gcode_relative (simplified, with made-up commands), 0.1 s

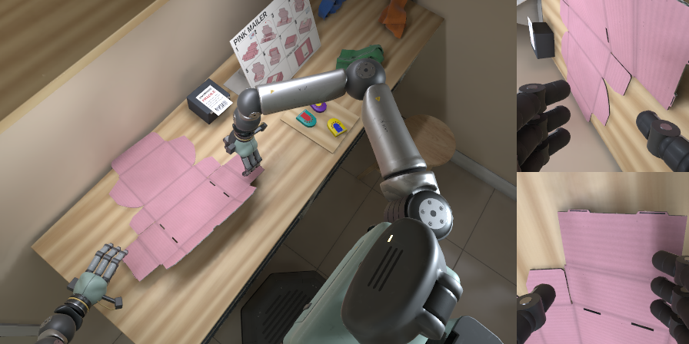R 564 -202 919, 2 11 -99, -100 5 -1, 79, tips 0 -49 144, 23 48 147, 0 48 147, -23 48 146. L 605 278 938, 32 -80 -51, -9 52 -85, 55, tips 0 37 145, 23 -35 146, 0 -35 146, -23 -35 146. Base. Camera 214 185 1999, 23 -33 -91, -75 -66 5

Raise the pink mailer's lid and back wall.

T1 G91 G1 X-3.8 Y-0.4 Z-17.7 A0.0 B0.0 C0.0 S79.6
T2 G91 G1 X22.6 Y-4.7 Z-2.3 A-0.3 B-0.7 C0.9 S55.1
